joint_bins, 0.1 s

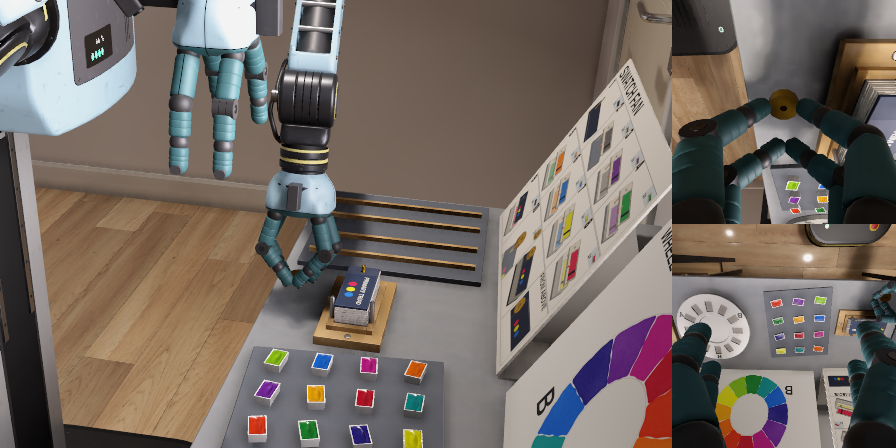R joints 137 79 -107 115 -69 112 129, 366 -348 320, 0 0 -100, 0 100 0, 112, tips 19 -66 131, 19 66 131, -19 66 131, -19 -66 131. L joints 105 -1 -124 94 -72 43 82, 385 -96 40, -1 -22 -97, 100 -4 0, 19, tips 19 17 131, 19 -18 131, -19 -6 127, -19 8 128. Torso joints 637. Base. Camera 579 -1092 611, -13 89 -44, 99 16 3

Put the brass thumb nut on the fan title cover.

128 128 128 128 128 128 128 255 128 128 128 128 128 128 128 128 128 128 128 128 138 128 127 132 130 127 156 8 128 129 128 128 127 128 128 127 128 128 130 129 128 128 128 128
